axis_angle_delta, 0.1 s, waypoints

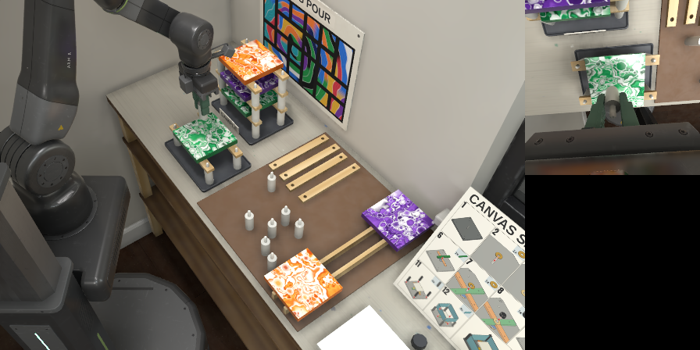R 353 -305 980, -1 -1 -100, -81 -59 1, 20. Base. Camera -626 -461 1919, 63 0 -78, 0 -100 0

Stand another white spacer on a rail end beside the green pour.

position: 6.7 1.0 -1.3; rotation: -0.93 0.38 0.02 0.3; gripper: 0.0
base: 0.0 0.0 0.0
